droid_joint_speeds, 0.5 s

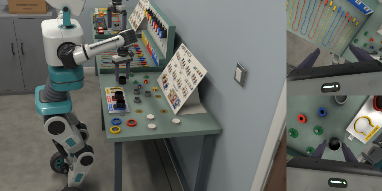R joints 108 6 -115 97 107 -66 157, 396 17 32, 0 0 -100, -95 -30 0, 66. L joints 145 50 -127 94 -57 97 -116, 434 314 272, -1 -1 -100, 50 -87 0, 128. Torso joints 343. Base. Camera -80 -1683 937, 30 81 -50, 95 -32 5

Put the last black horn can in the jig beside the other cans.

[-0.01, 0.00, -0.01, 0.00, -0.01, 0.00, 0.00, 0.92, 0.00, 0.00, 0.00, 0.00, 0.00, 0.00, 0.00, 0.00, 0.000, 0.000, 0.000, 0.000]
